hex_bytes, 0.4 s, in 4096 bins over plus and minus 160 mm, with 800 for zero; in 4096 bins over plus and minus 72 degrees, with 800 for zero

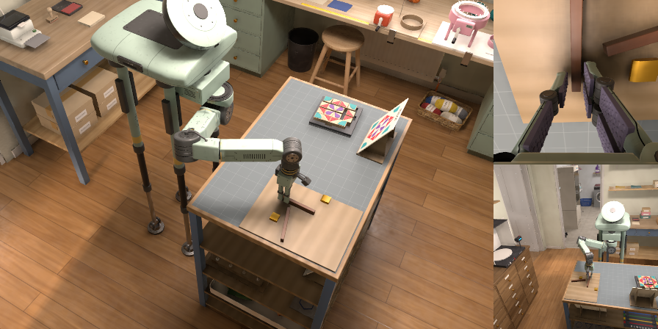R 178 1411 1090, 0 100 0, -52 0 -86, 20. Base. Camera 1455, 2 75 66, 100 -2 0

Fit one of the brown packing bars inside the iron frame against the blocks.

800800800800800800F47800800800
